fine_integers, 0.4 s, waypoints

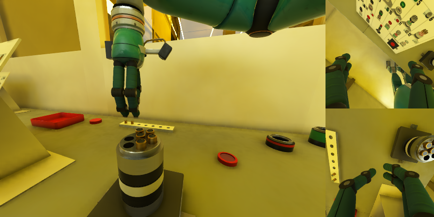R 437 -72 139, 3 1 -100, -91 41 -2, 15, tips 0 -17 146, 12 16 147, -12 15 147. L 361 329 308, 24 0 -97, 0 -100 0, 126, tips 0 75 145, 12 -74 147, -12 -74 147. Base. Camera 190 -38 192, 89 -39 -22, -40 -91 0
43672,-7197,13881,-16834,26155,-111,1538,0,-1703,14560,1152,1582,14660,-1151,1508,14653,36123,32862,30764,-31172,74,-3751,12610,0,7514,14544,1151,-7407,14654,-1152,-7407,14654,0,0,0

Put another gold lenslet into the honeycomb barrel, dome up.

51864,-8280,11092,-8862,28791,-404,1581,0,-1761,14554,1151,1655,14661,-1151,1581,14643,36145,32855,30779,-31221,62,-3665,12610,0,7514,14544,1151,-7408,14653,-1152,-7408,14653,2,82,2
